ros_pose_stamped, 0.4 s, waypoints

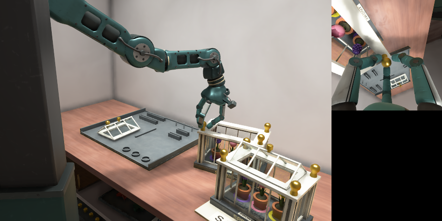R 275 -510 186, 3 29 -96, 9 95 29, 28, tips 0 -22 152, 20 11 152, -19 11 153. Base. Camera -649 -270 573, 94 -10 -34, -10 -100 2
pose: {position: {x: 0.2753, y: -0.5101, z: 0.1861}, orientation: {x: 0.044, y: 0.988, z: 0.146, w: 0.007}}
gripper: {position: 0.0283}
thumb: {thumb_x: 0.0000, thumb_y: -0.0224, thumb_z: 0.1522}
index: {index_x: 0.0196, index_y: 0.0113, index_z: 0.1522}
middle: {middle_x: -0.0193, middle_y: 0.0112, middle_z: 0.1527}
base: {forward: 0.0000, left: 0.0000, turn_left: 0.000}

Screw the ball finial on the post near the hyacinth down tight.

pose: {position: {x: 0.2755, y: -0.5106, z: 0.1859}, orientation: {x: 0.070, y: 0.987, z: 0.146, w: 0.011}}
gripper: {position: 0.0077}
thumb: {thumb_x: 0.0000, thumb_y: -0.0174, thumb_z: 0.1523}
index: {index_x: 0.0156, index_y: 0.0093, index_z: 0.1522}
middle: {middle_x: -0.0143, middle_y: 0.0082, middle_z: 0.1527}
